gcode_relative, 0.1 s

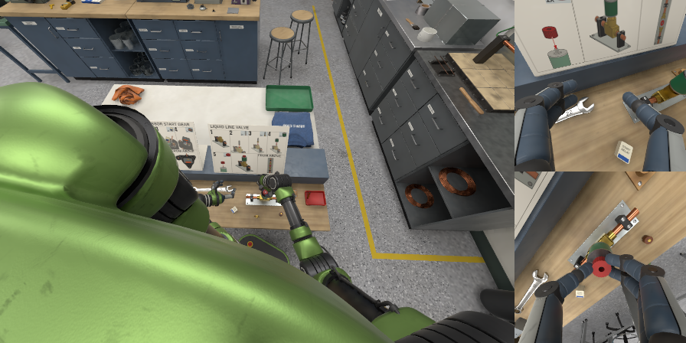R 396 148 931, -1 -1 -100, -24 -97 1, 17, tips 0 -18 145, 12 15 145, -12 18 146. L 318 345 931, 82 1 -58, 2 -100 0, 65, tips 0 42 145, 12 -41 147, -12 -40 146. Base. Head 29 63. Camera 87 32 1818, 40 22 -89, 48 -88 0

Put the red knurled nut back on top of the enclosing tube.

T1 G91 G1 X0.0 Y0.2 Z0.6 A0.2 B-0.1 C2.1 S4.4
T1 M100 (thumb) 0.0 -5.0 1.5
T1 M100 (index) 0.0 3.6 1.0
T1 M100 (middle) 0.0 4.6 1.1
T2 G91 G1 X-0.1 Y-0.3 Z0.2 A0.0 B0.0 C0.0 S65.9
